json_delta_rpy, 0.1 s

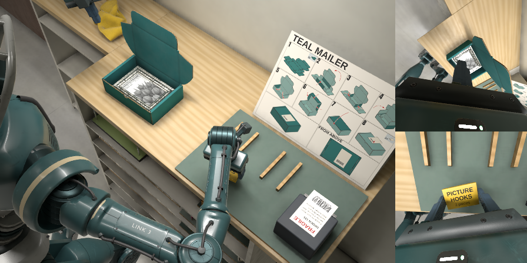R 449 -359 74, 20 4 -98, 23 -97 1, 73. L 509 234 251, 16 -15 -98, 71 -67 22, 0. Base. Camera -59 -721 1124, 42 40 -81, 67 -74 -1

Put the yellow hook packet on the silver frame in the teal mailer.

{"right": {"position": {"x": 4.2, "y": 22.6, "z": 4.1}, "rotation": {"roll": -0.1, "pitch": 0.0, "yaw": -0.8}, "grip": 0.64}, "left": {"position": {"x": 9.0, "y": -7.9, "z": 9.4}, "rotation": {"roll": -0.7, "pitch": 0.8, "yaw": 4.7}}}
